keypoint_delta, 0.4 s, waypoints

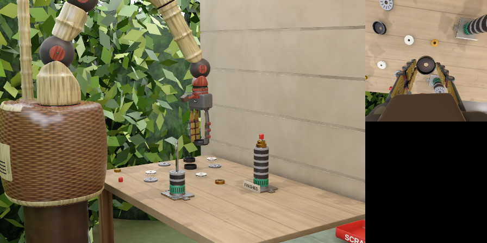R 68 390 2102, 1 100 1, 66 0 -75, 57. Base. Camera 581, 0 15 99, 100 1 0

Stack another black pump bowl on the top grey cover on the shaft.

R426441368501500495495499501 B500500500
